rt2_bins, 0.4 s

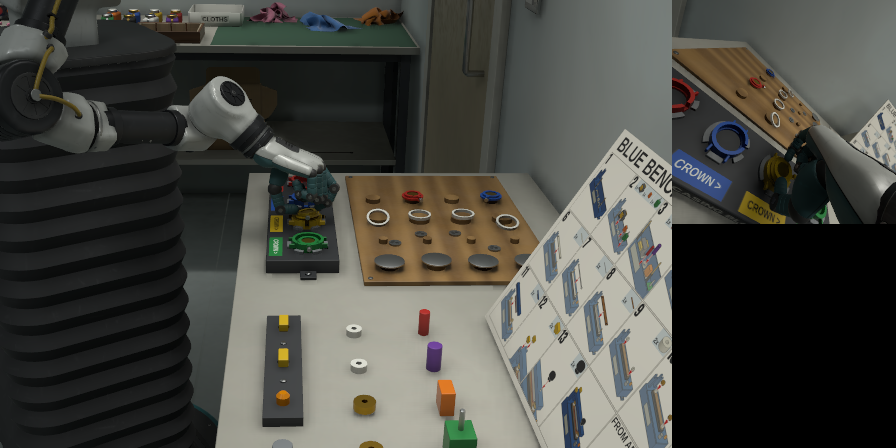R 238 -379 30, 9 -16 -98, 85 -50 16, 13, tips 17 27 107, 17 67 108, 6 43 69, -10 41 61, -22 40 55. Base. Camera -411 -1452 551, 50 77 -39, 84 -54 2

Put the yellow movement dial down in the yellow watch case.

0 127 130 125 148 134 128 229 128 128 128 128 128 128 128 128 128 128 128 128 128 128 128 128 128 128
